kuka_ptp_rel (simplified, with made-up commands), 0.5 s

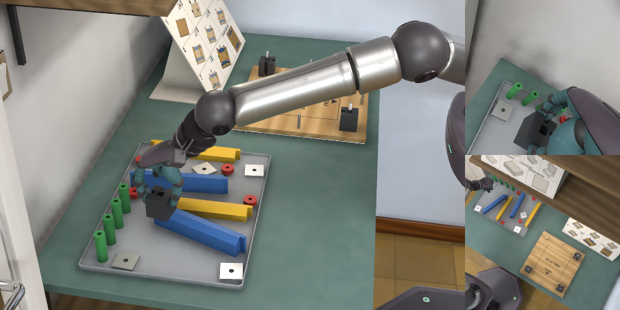R joints -49 67 -42 51 15 42 41, 713 327 949, 0 0 -100, 98 -20 0, 38, tips 15 19 124, 24 73 126, 7 73 125, -9 40 58, -21 40 52. Torso joints 702. Base. Camera 394 1309 1755, 15 -81 -57, -98 -18 0

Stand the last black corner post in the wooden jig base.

PTP_REL {A1 -0.74, A2 -4.87, A3 -5.89, A4 15.27, A5 -0.57, A6 -1.51, A7 8.18}
GRIP(23.2)
SET_ring({ring_x -0.9, ring_y 1.2, ring_z -1.0})
SET_little({little_x -0.3, little_y 0.8, little_z -0.9})
